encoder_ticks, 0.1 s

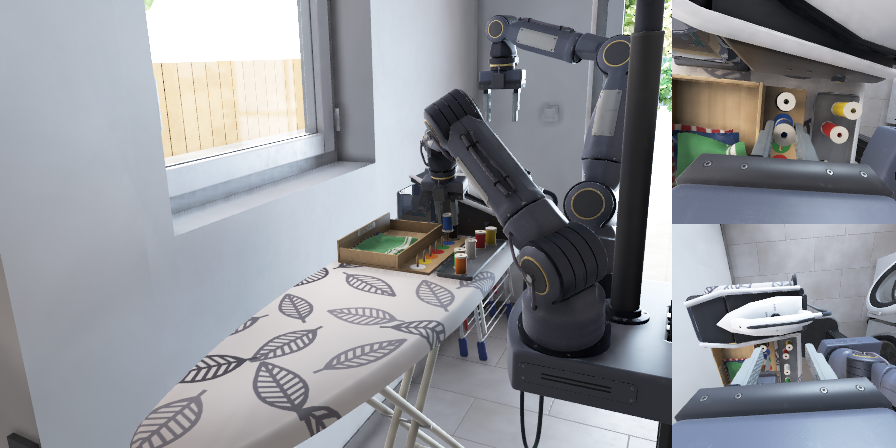R joints 6 -5 -3 74 -21 107 -106, 323 -395 1245, 0 0 -100, -100 -1 0, 60. L joints -38 59 21 68 -24 62 -27, 416 -238 993, 0 -26 -97, -100 0 0, 27. Torso joints 511. Base. Camera -86 1187 1399, 49 -83 -26, -87 -50 -5
2111,1995,2017,2886,1806,3263,844,60,1617,2714,2288,2820,1772,2750,1736,27,511,0,0,2048

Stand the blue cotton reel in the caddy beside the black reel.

2111,1995,2017,2886,1806,3263,844,60,1623,2720,2297,2826,1759,2741,1749,24,511,0,0,2048
